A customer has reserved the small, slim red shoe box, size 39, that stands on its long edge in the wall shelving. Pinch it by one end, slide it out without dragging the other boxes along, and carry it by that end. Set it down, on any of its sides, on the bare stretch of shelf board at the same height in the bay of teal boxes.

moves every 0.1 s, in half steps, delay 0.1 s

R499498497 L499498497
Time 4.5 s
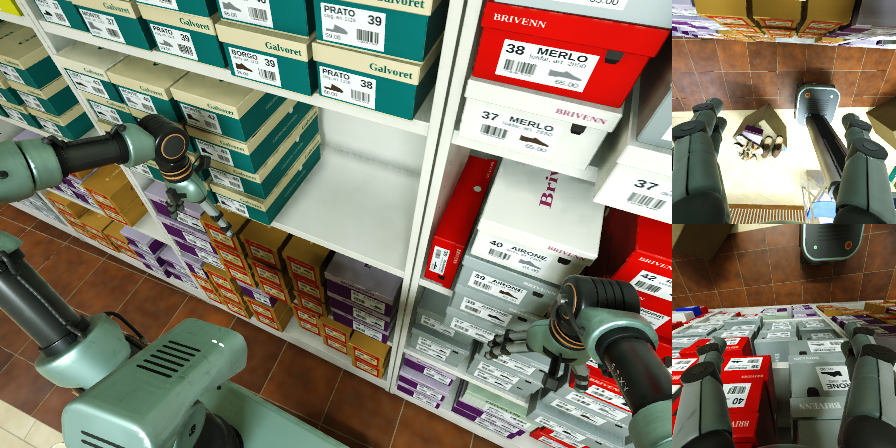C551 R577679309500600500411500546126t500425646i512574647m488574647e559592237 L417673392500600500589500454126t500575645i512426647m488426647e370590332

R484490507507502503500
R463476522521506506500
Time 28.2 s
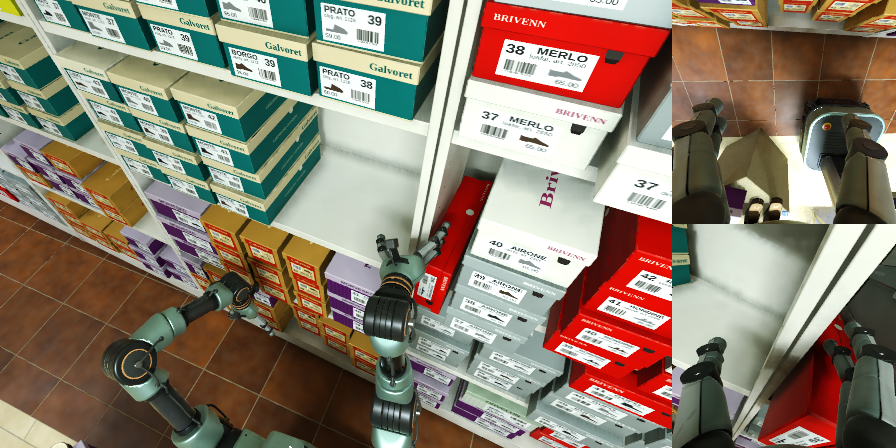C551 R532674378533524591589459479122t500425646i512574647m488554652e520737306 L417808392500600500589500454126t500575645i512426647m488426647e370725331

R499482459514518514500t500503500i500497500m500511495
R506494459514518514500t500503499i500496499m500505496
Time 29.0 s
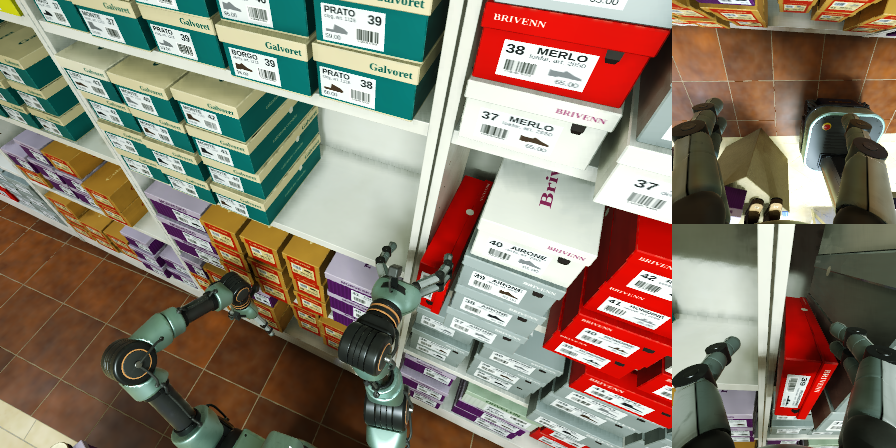C551 R533671360552513584585486449098t500442646i512557647m488558647e517742311 L417807392500600500589500454126t500575645i512426647m488426647e370725332

R513516467513512511500t500501499
R507508481t500505500i500495500m500495500
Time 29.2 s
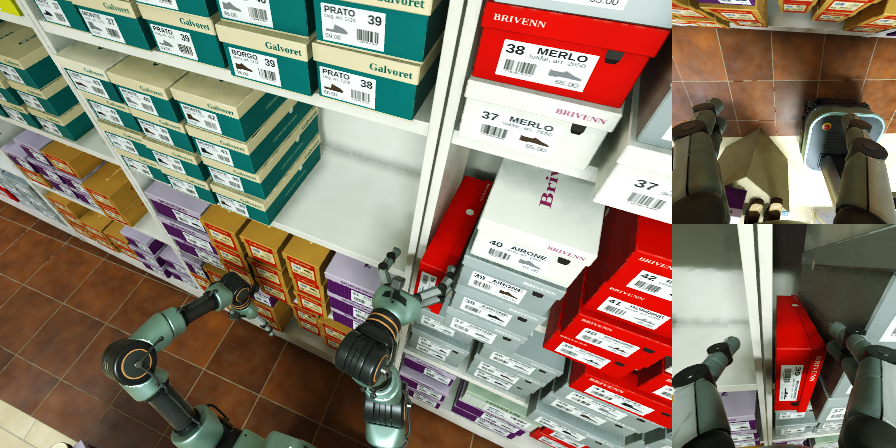C551 R535673356556511582583493445098t500441646i512555647m488556647e517745313 L417808392500600500589500454126t500575645i512426647m488426647e370725332

Rt500512501i500492501m500489501
Rt500500499i500504500m500501500
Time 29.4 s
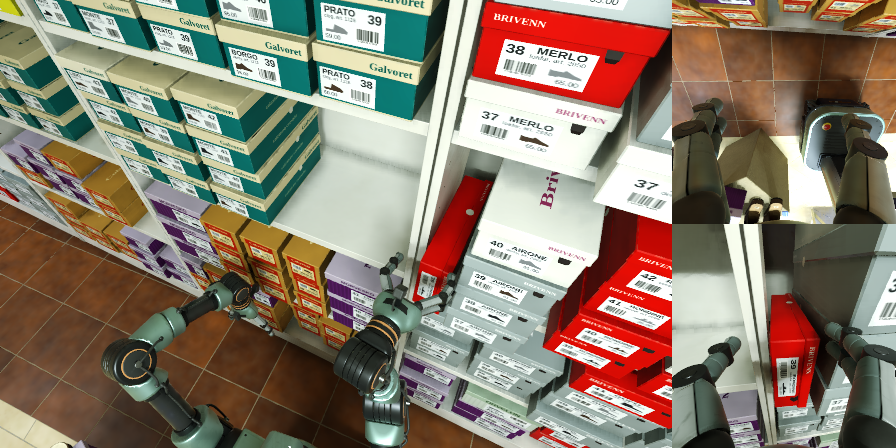C551 R535674355557510581582494443091t500444646i512551647m488554647e517745313 L416808392500600500589500454126t500575645i512426647m488426647e370725332

Rt500497500i500507500m500504500
R504506495t500495499i500507499
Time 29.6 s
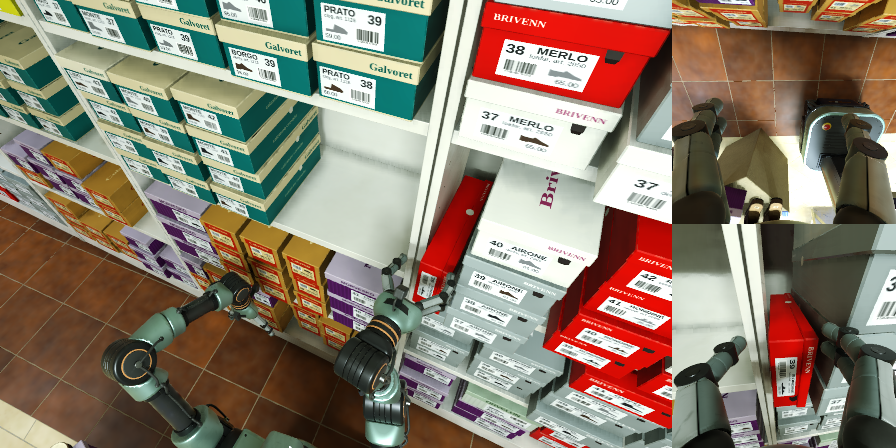C551 R536674355557510581582495443084t500448646i512549647m488550647e517745313 L417807392500600500589500454126t500575645i512426647m488426647e370725332

R513520490502502501500t500498500i500507499
R518532488502504501500
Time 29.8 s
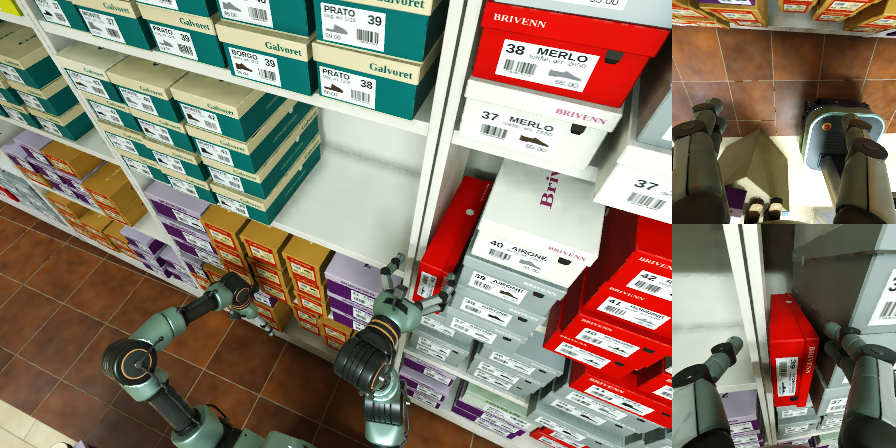C551 R535675355557510581582494443092t500444646i512551648m488555647e517747315 L416808392500600500589500454126t500575645i512426647m488426647e370725332

R516534491i500508498
R518530498i500507498m500504499
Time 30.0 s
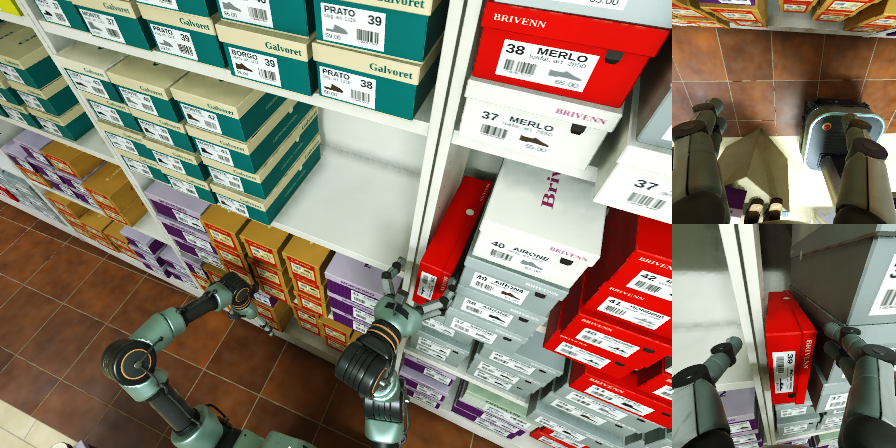C551 R536678354558510581581495442092t500443646i512553647m488552647e517750317 L416808392500600500589500454126t500575645i512426647m488426647e370725332

R521524513i500508498m500505499
R527518524i500509499m500506499
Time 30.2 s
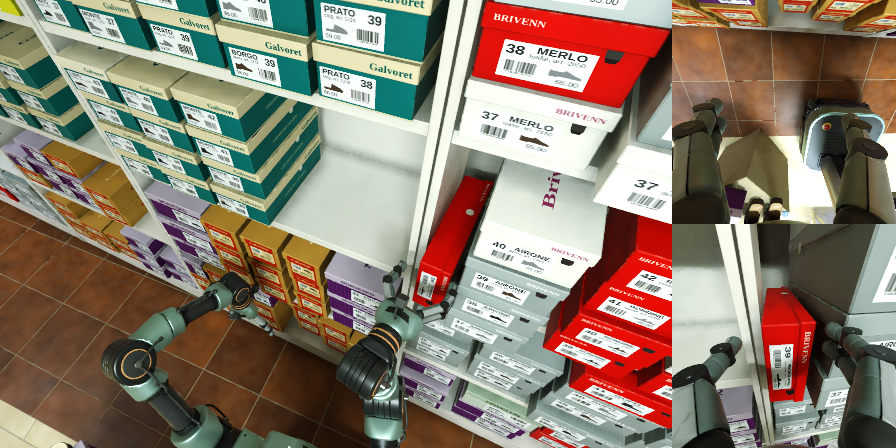C551 R537681354559509581581494442092t500443646i512553647m488552647e517753318 L416808392500600500589500454126t500575645i512426647m488426647e370725331

R529516531i500509499m500506499
R530514532m500505499
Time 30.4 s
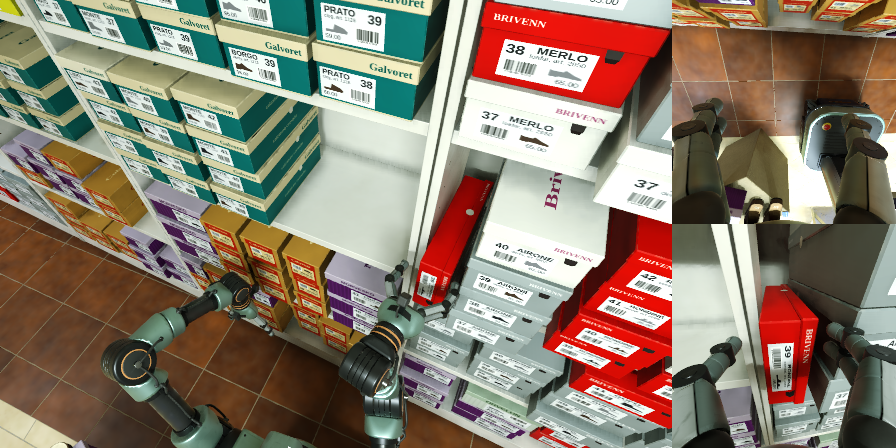C551 R539682357559509580581494441096t500443646i512557646m488555647e517755319 L416808392500600500589500454126t500575645i512426647m488426647e371725332

R528510533m500501500
R523502524i500504499
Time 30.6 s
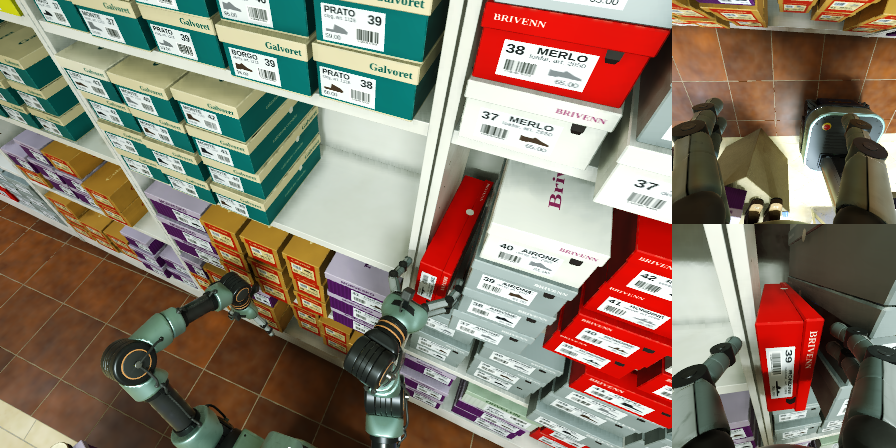C551 R541684361559510580581494441097t500443646i512558646m488556646e518756320 L417808392500600500589500454126t500575645i512426647m488426647e371725332

R521500517i500503499
R517500511
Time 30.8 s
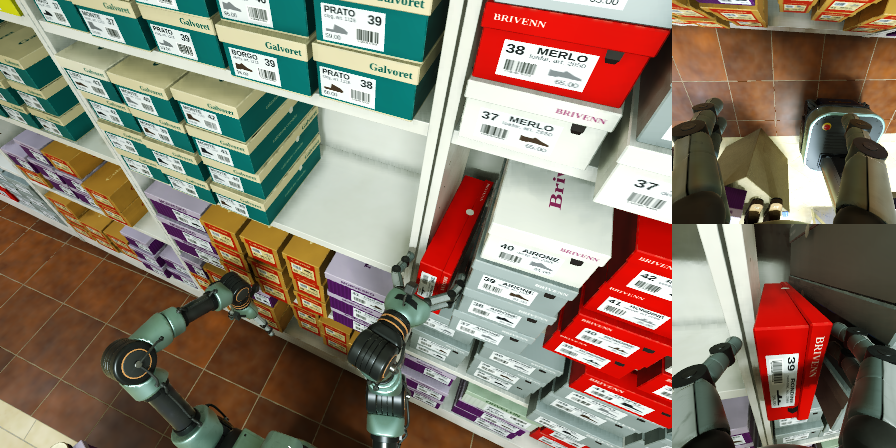C551 R543684363559510580581494441097t500443646i512558646m488556647e519756320 L416808392500600500589500454126t500575645i512426647m488426647e370725332

Ri500503500m500501500
Ri500503500m500501500
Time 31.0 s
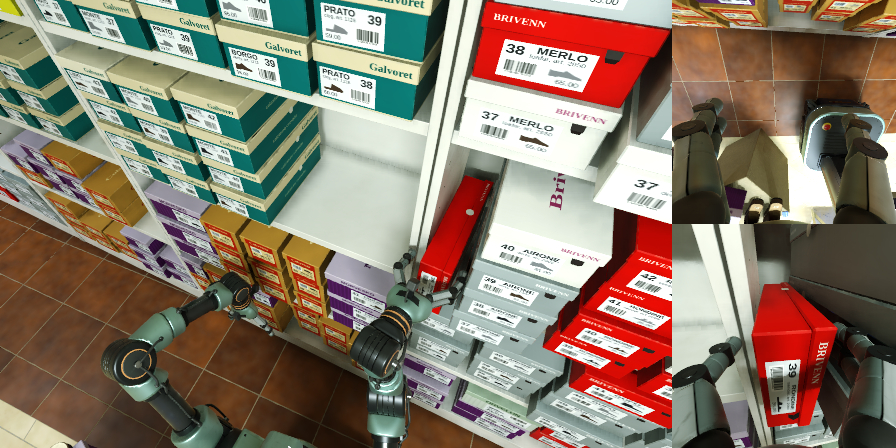C551 R544684364559510580581495441096t500443646i512557646m488556647e519756320 L416808392500600500589500454126t500575645i512426647m488426647e370725331

Rt500503500i500497500m500496500
Rt500511500i500489500m500489500
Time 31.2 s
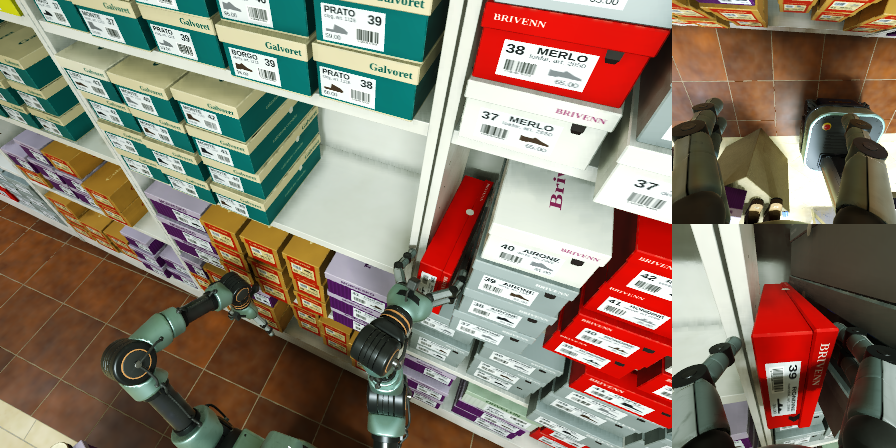C551 R544684364559510580581495441096t500443646i512557647m488555647e519756320 L416808392500600500589500454126t500575645i512426647m488426647e370725332

Rt500511500i500488500m500489500
Rt500508500i500488500m500489500
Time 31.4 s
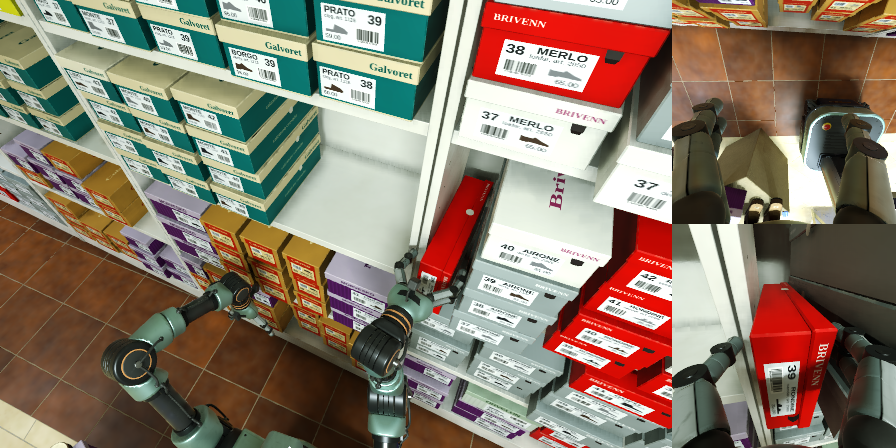C551 R544684364559510580581495441083t500450646i512550647m488549647e520757320 L417808392500600500589500454126t500575645i512426647m488426647e370725332

Rt500505500i500488500m500488500
Rt500504500i500488500m500488500
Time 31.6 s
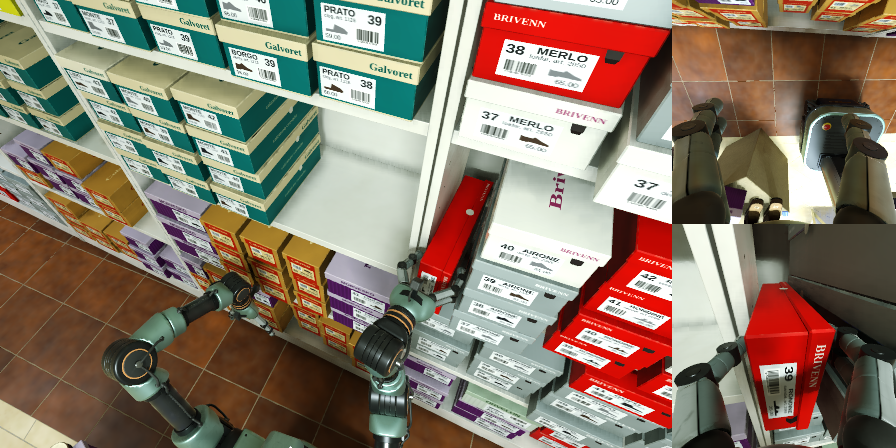C551 R545684364559510580581495441072t500454646i512543647m488543647e520757320 L417808392500600500589500454126t500575645i512426647m488426647e370725332

R499498497t500506500i500502500m500502500
Rt500501500i500497500m500497500
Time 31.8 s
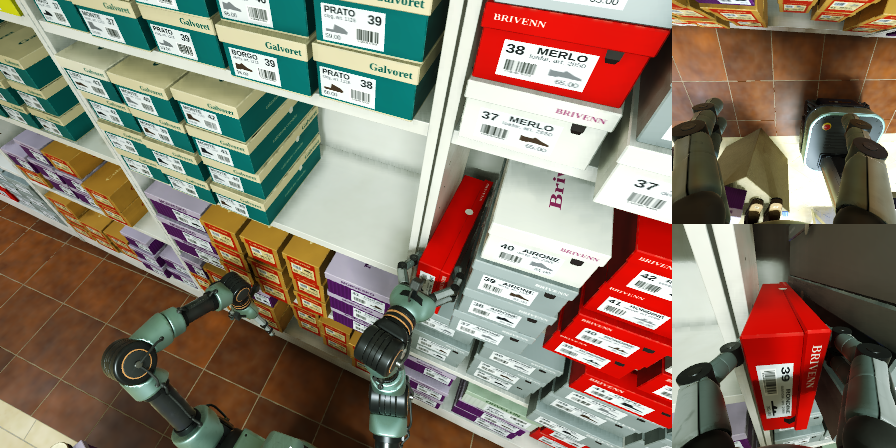C551 R545684364559510580581495442066t500455646i512539647m488538647e520756320 L417808392500600500589500454126t500575645i512426647m488426647e370725332

Rt500515498i500487498m500487498 L501498498
Rt500526495i500475495m500475495
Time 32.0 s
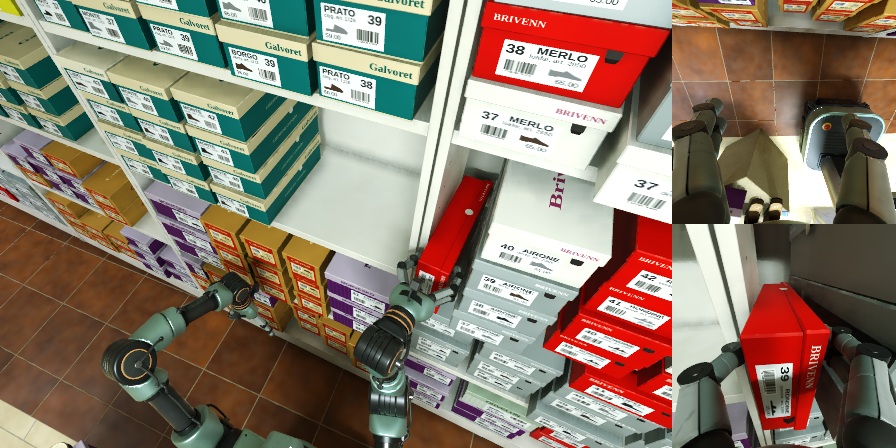C551 R544684365559510580581495442067t500456646i512540647m488539647e520756320 L416808392500600500589500454126t500575645i512426647m488426647e370725332

Rt500531493i500474494m500474494
Rt500534491i500471493m500471493
